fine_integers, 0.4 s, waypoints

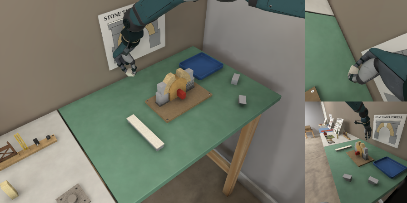R 673 -362 94, -26 -5 -97, 93 -29 -23, 13, tips 15 26 124, 15 65 126, 6 44 69. Base. Camera 360 356 655, 22 -69 -69, -97 -25 -5
67281,-36174,9412,-24059,-18000,3585,1348,1504,2604,12444,1509,6526,12587,602,4376,6864,0,0,0

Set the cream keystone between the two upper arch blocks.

63411,-35846,12480,-16688,-23052,7503,0,1543,3152,12341,1564,5999,12473,590,4371,6892,25,-1,2
